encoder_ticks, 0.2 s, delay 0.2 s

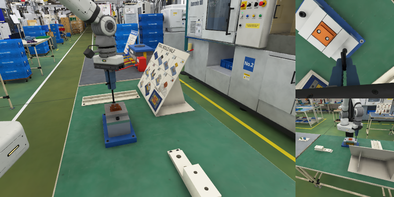R joints -46 28 103 -1 49 162, 427 372 160, 1 0 -100, -90 44 -1, 5. Torso joints 512. Base. Camera 598 -315 405, -4 91 -40, 100 2 -4
1530,2363,3225,2042,2603,3889,5,512,0,0,2048

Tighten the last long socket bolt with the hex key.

1531,2357,3225,2042,2609,3818,0,512,0,0,2048
